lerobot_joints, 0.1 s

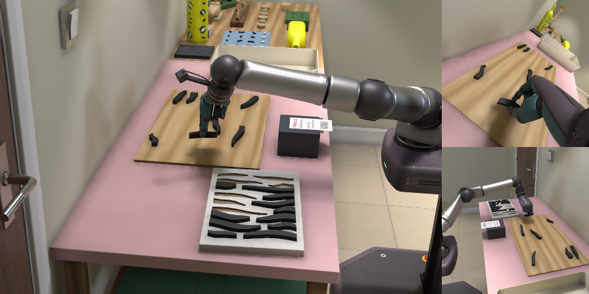R joints -57 71 -87 53 38 85 84, 657 198 73, 17 4 -99, 19 -98 0, 4, tips 15 33 124, 16 59 126, 7 45 63, -10 43 56, -22 41 51. Torso joints 468. Base. Camera 428 1778 774, 10 -90 -42, -99 -12 2
{"j1.pos": -57.0, "j2.pos": 70.6, "j3.pos": -87.2, "j4.pos": 52.8, "j5.pos": 37.6, "j6.pos": 85.2, "j7.pos": 84.2, "grip.pos": 4, "thumb_x.pos": 15.4, "thumb_y.pos": 33.0, "thumb_z.pos": 124.3, "index_x.pos": 15.6, "index_y.pos": 59.0, "index_z.pos": 125.7, "middle_x.pos": 6.7, "middle_y.pos": 45.0, "middle_z.pos": 62.8, "ring_x.pos": -10.1, "ring_y.pos": 43.0, "ring_z.pos": 55.8, "little_x.pos": -21.9, "little_y.pos": 41.1, "little_z.pos": 51.3, "t1.pos": 468.0, "forward.pos": 0.0, "left.pos": 0.0, "turn_left.pos": 0.0}

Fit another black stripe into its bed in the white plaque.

{"j1.pos": -62.8, "j2.pos": 71.0, "j3.pos": -87.6, "j4.pos": 52.7, "j5.pos": 36.7, "j6.pos": 89.6, "j7.pos": 89.9, "grip.pos": 0, "thumb_x.pos": 16.2, "thumb_y.pos": 41.3, "thumb_z.pos": 122.2, "index_x.pos": 16.8, "index_y.pos": 50.8, "index_z.pos": 123.3, "middle_x.pos": 6.7, "middle_y.pos": 45.0, "middle_z.pos": 62.7, "ring_x.pos": -10.4, "ring_y.pos": 42.4, "ring_z.pos": 55.8, "little_x.pos": -21.3, "little_y.pos": 40.7, "little_z.pos": 51.4, "t1.pos": 468.0, "forward.pos": 0.0, "left.pos": 0.1, "turn_left.pos": 0.0}
